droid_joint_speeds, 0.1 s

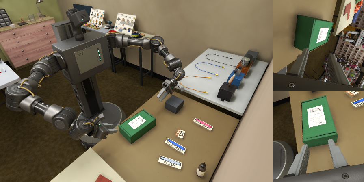R joints 102 43 -120 81 -24 43 -115, 625 -223 160, 6 76 -64, 100 -8 0, 40. L joints 91 32 -113 60 -19 61 -30, 660 157 154, -8 -88 -47, -4 -47 88, 40. Torso joints 537. Base. Camera 1142 -508 867, -57 54 -62, 71 70 -5

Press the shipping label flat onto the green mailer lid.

done
